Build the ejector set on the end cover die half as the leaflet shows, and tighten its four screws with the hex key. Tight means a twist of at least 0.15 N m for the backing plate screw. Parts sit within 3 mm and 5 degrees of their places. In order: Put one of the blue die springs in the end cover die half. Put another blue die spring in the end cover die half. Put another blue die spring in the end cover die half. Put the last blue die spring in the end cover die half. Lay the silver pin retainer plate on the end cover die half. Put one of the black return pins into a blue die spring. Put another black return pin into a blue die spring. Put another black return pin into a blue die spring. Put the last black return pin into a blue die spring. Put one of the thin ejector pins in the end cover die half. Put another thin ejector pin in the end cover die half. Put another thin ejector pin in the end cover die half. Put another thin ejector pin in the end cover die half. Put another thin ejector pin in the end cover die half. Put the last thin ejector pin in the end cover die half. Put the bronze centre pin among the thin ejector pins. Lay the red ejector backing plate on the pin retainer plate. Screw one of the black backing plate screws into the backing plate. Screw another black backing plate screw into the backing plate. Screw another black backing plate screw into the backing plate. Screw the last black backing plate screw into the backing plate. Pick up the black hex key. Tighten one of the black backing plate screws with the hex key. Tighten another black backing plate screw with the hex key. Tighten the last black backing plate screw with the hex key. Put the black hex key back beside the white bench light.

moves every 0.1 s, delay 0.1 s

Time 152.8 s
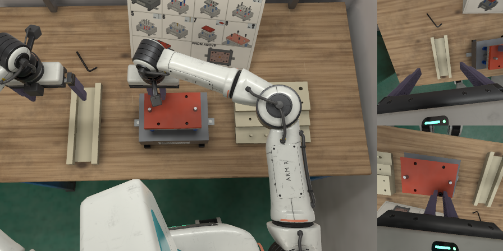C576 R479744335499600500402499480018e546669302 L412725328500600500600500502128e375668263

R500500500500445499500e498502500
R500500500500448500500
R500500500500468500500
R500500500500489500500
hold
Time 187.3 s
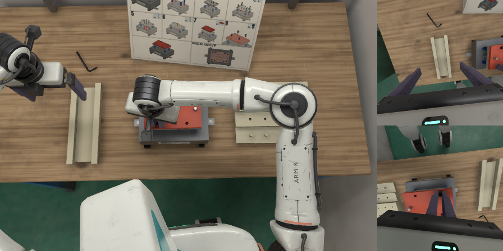C576 R479744314500600500409500542012e552661301 L412725328500600500600500502128e376667263

R500500500500554500497
R500500500500554500497
R500500500500554500497e497490497
R500500500500554500497
R500500500500554500497
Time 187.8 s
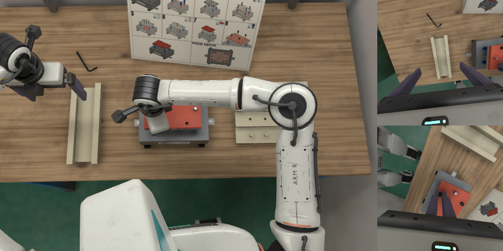C576 R479744314500600500498500600012e550656300 L412725328500600500600500502128e376667263

R500500500500555500497
R500500500500555500497e495487495
R500500500500554500497
R500500500500554499497
R500500500500554500497
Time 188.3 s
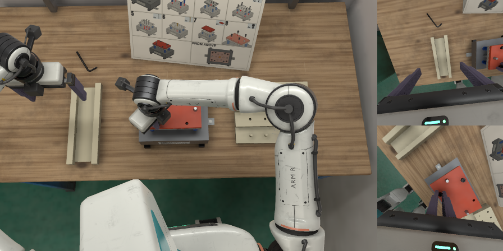C576 R479744314500600500585500553012e548651297 L412725328500600500600500502128e376668263

R500500500500554500500
R500500500500554500497
R500500500500554499500e490485492
R500500500500554499500
R500500500500554500500
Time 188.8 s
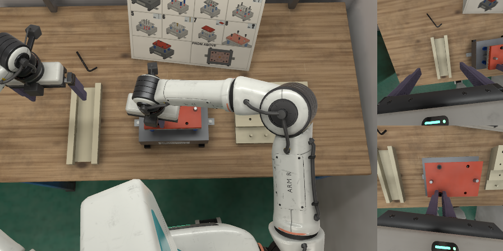C576 R479744314500600500594500465012e544644294 L412725328500600500600500502128e376667263

R500500500500554500500
R500500500500554499500
R500500500500555499500
R500500500500551500506
R500500500500533500500
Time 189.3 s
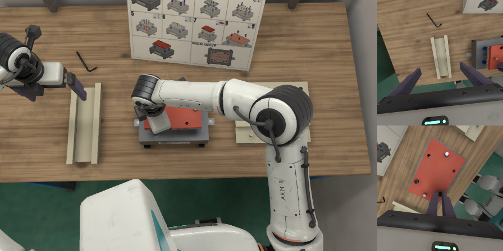C576 R479744314500600499520500402012e538637289 L412725328500600500600500502128e376667263

R500500500500511499500
R500500500500481499500
R500500500500457500500
R500500500500447501500
R500500500500445500500
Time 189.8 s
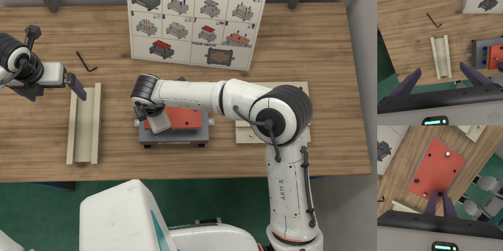C576 R479744314500600499566500425018e541640292 L412725328500600500600500502128e375667263

R500500500501444500500
R500500500500445500500
R500500500500445500500e508511506
R500500500500445500500
R500500500500445500500
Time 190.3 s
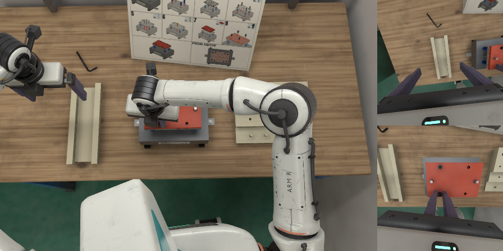C576 R479744314500600500600500509018e546647296 L412725328500600500600500502128e376668263

R500500500500445500500
R500500501500445500500
R500500500500445500500
R500500500500445500500e505509504
R500501500499445500500
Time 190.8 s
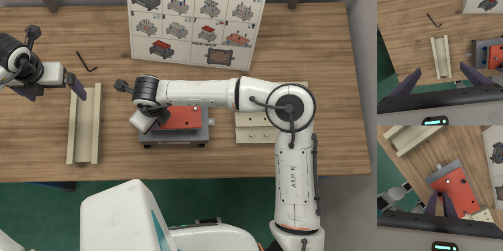C576 R479744314500600500543500590018e549654299 L412725328500600500600500502128e376668263

R500501500499445500500
R500500500500445500500
R500499500500445500500e503507502
R500500500500445500500
R500500500500445500500
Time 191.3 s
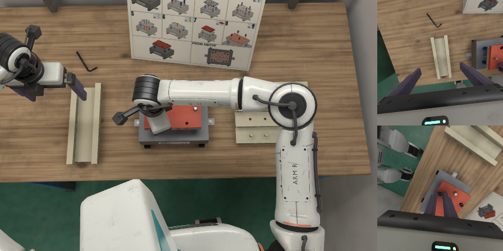C576 R479744314500600500444500583018e551659300 L412725328500600500600500502128e376668263

R501501500500445500500
R500500499500445500500e501507502
R500500500500445500500
R500500500500445500500
R500500500500445500500
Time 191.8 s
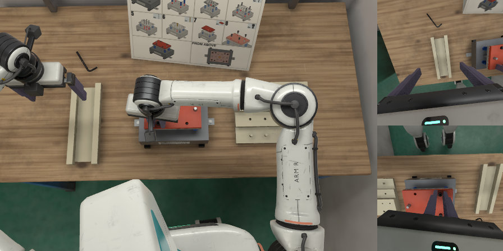C576 R479744314500600500401500484018e553664302 L412725328500600500600500502128e375667263

R500500500500445500500e499504501
R500500500500445500500
R500500500500445500500
R500501500500448500500
R500501500500468499500
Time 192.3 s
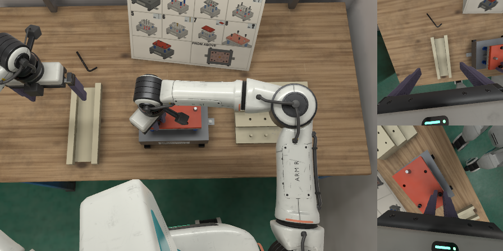C576 R479744314500600499458499409018e553667302 L412725328500600500600500502128e375667263

R499500500501489500500
hold
R500499500500500500500
hold
R500500500
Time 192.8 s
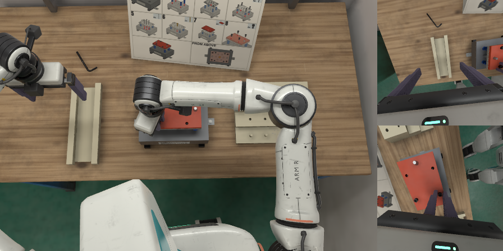C576 R479744314500600500462500408018e553667302 L412725328500600500600500502128e375667263

R500500500500501500491
R500500500500503500500
R500500500500509500500
R500500500500527500500
R500500500500544500500e498494499
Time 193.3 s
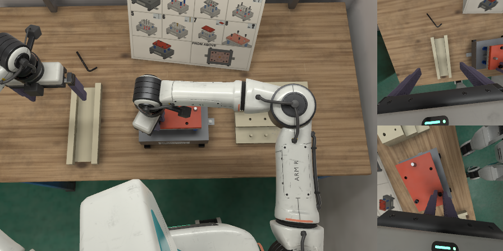C576 R479744314500600500444500417012e553667302 L412725328500600500600500502128e375667263

R500500500500552500500
R500500500500554500500
R500500500500554500500e499491498
R500500500500554500500
R500500500500555500500
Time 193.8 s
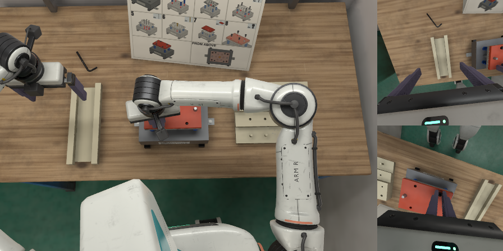C576 R479744314500600500400500502012e552663301 L412725328500600500600500502128e376668263

R500500500500555500500
R500500500500554500500
R500500500500554500500e498492498
R500500500500554500500
R500500500500554500500
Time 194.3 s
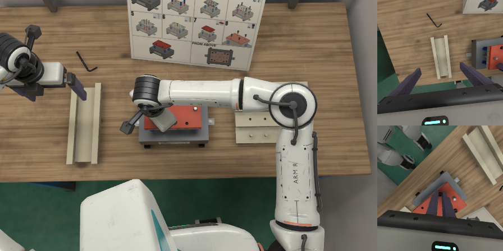C576 R479744314500600500450500587012e551659300 L412725328500600500600500502128e376667263

R500500500500554500500e497490497
R500500500500554500500
R500500500500555500500
R500500500500555500500
R500500500500554500500e495487495
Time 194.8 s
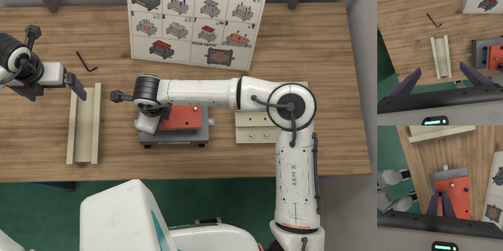C576 R479744314500600500548500588012e549654299 L412725328500600500600500502128e376668263

R500500500500554500500
R500500500500554500500
R500500500500554500500
R500500500500554499500
R500500500500554499500
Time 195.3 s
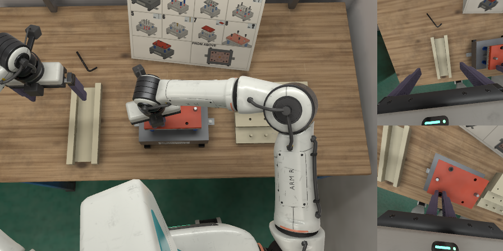C576 R479744314500600500600500505012e546648296 L412725328500600500600500502128e376668263

R500500500500554500500e491485492
R500500500500554500500
R500500500500554499500
R500500500500555499500
R500500500500555500500
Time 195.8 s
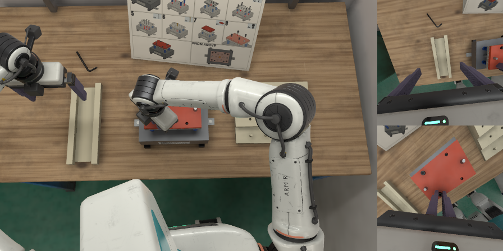C576 R479745314500600500556500417012e541641292 L412725328500600500600500502128e376667263

R500500500500551500514
R500500500500533499506
R500500500500510499500
R500500500500481500500
R500500500500457500500
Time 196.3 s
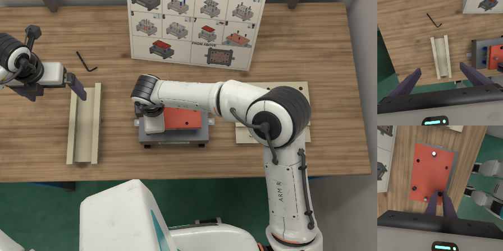C576 R479745314500600499521499402018e539638290 L412725328500600500600500502128e375667263

R501500500500446500500
R500500500500445500500
R500501500500445500500
R500500501500445501500
R500500500500445501500
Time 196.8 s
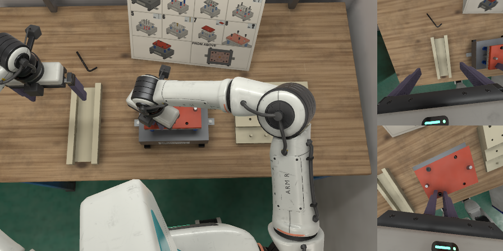C576 R479745314500600500595500468018e545646295 L412725328500600500600500502128e375667263

R500500500500445500500
R500500500500445500500e505509504
R500500500500445500500
R500500500500445500500
R500501500500445500500
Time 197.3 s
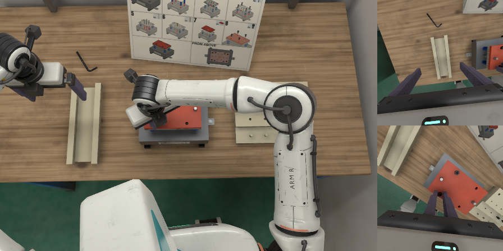C576 R479745314500600500576500565018e548652298 L412725328500600500600500502128e375668263

R500500500500445501500
R500500500500445500500
R500500500500445500500
R500500500500445500500e503506502
R500500500500445500500
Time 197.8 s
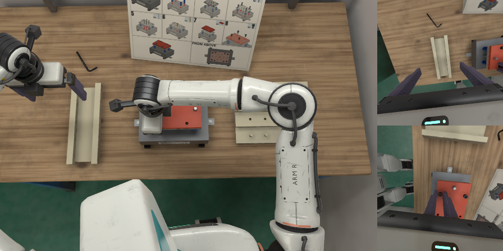C576 R479745314500600500482500598018e551657300 L412725328500600500600500502128e376668263

R500500500500445500500
R500501500500445500500
R500501500500445500500
R500500500500445500500
R500500500500445500500e500504501
